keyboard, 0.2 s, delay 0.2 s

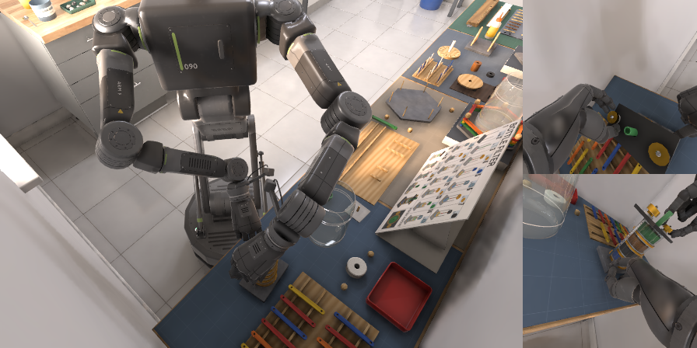R -36 883 433, 7 98 -19, 29 -20 -93, 0, tips 32 78 95, 29 110 121, 6 40 64, -10 37 59, -22 37 54. L -35 724 282, 1 100 0, 91 -1 41, 29, tips 15 -24 124, 24 -69 125, 7 -69 125, -10 -40 64, -21 -39 58. Base. Camera 893, -1 79 61, 100 2 0

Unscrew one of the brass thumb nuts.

R> a1 L> a1 e4
